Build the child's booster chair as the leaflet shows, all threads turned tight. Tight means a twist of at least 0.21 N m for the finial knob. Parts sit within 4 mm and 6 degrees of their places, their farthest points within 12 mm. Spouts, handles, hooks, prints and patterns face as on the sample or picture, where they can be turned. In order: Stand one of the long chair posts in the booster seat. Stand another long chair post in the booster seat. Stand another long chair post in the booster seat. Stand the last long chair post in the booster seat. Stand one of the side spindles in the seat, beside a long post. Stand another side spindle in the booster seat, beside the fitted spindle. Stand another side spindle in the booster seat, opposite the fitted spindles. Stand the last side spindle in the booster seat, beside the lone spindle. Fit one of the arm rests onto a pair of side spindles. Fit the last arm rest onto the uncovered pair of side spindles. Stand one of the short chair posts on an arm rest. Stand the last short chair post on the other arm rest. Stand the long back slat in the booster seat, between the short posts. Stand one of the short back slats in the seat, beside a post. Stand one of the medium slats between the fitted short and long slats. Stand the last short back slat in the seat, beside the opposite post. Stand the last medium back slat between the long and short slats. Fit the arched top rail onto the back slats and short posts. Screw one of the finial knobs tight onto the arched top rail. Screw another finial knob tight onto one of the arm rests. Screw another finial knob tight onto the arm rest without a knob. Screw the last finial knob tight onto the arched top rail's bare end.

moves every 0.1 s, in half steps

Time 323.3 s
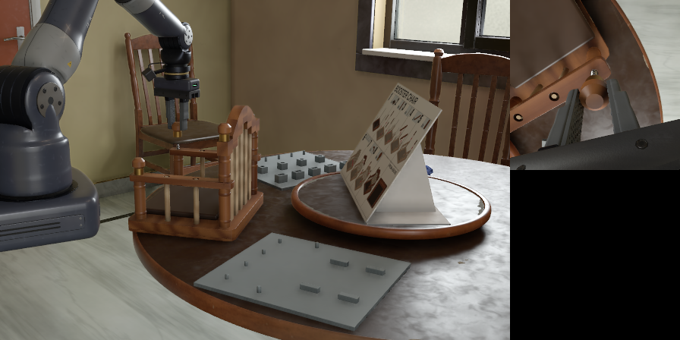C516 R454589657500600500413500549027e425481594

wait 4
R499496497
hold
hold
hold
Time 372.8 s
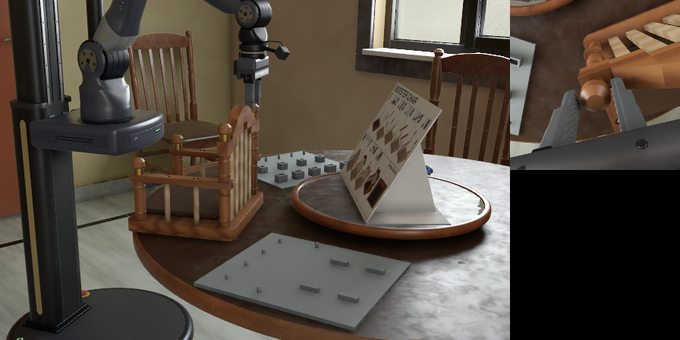C516 R502575646499600500470500405035e439473682

hold
R497498501500454500500
R497498501500408500500
R498500499500392500500
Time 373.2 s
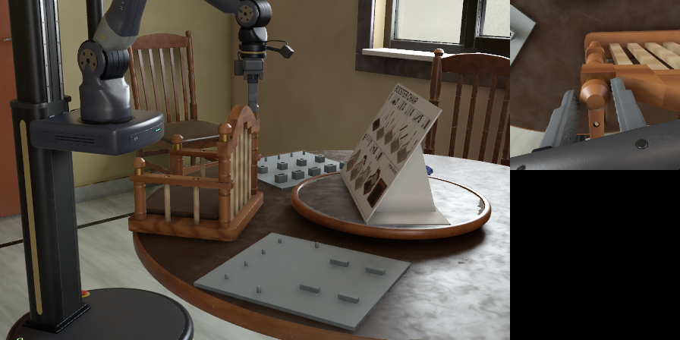C516 R502574646499600500514500401035e439473682

R500500500501390498500
R500498500501390498500
R497498501498390499500
R497498501498388499500
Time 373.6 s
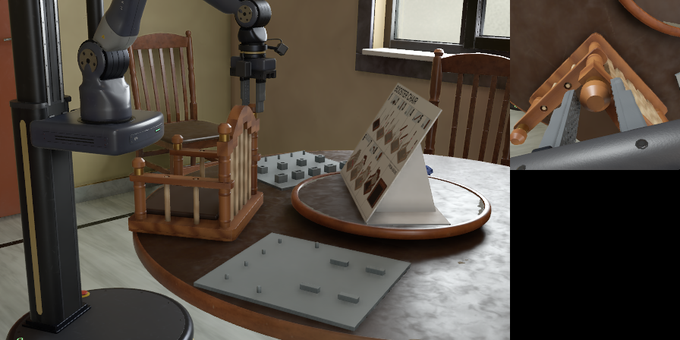C516 R502575646500600500582500443035e439473682

R497500501500388500500
R498500499500388500500
R498500499500388500500
R500498500499388502500
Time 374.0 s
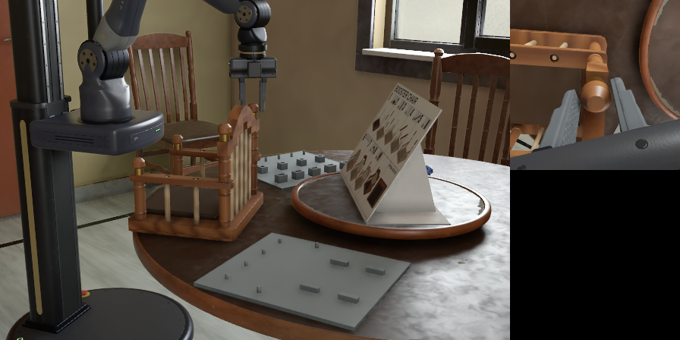C516 R502575646500600500597500523035e439473682

R500498500499390502500
R497498501500390500500
R497500501500390500500
R497500501500388500500
